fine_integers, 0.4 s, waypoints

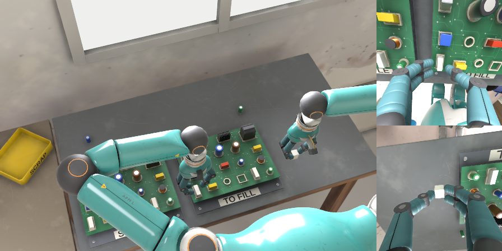R 408 -149 76, 0 1 -100, -6 100 1, 16, tips 0 -16 145, 12 17 146, -12 17 146. L 362 169 62, -5 -3 -100, 14 -99 3, 22, tips 0 20 146, 12 -19 146, -12 -19 146. Base. Camera -244 326 1289, 55 -12 -83, -20 -98 1
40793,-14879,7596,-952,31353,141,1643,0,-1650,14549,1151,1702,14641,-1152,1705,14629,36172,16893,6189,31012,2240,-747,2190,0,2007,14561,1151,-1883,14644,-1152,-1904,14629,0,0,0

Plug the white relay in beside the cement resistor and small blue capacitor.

40190,-11082,8659,-1172,31341,267,27,0,-926,14313,1152,1099,14438,-1152,1102,14429,41054,22497,9896,31080,2246,-597,2258,0,2032,14589,1152,-1926,14659,-1151,-1926,14735,15,-7,1
